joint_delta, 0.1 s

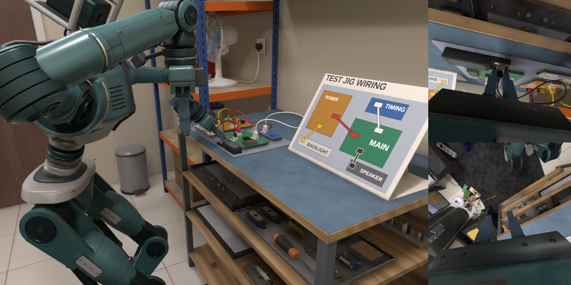R joints 149 75 -121 123 -64 105 -132, 314 -324 243, 0 0 -100, 0 100 0, 33. L joints 81 43 -101 130 -147 97 -72, 445 183 45, 64 25 -73, -34 94 3, 13. Torso joints 335. Base. Camera 316 -963 424, 8 94 -33, 99 -10 -4

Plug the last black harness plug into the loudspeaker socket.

R499498500498500499499500 L484533502513475451520487 B500500500
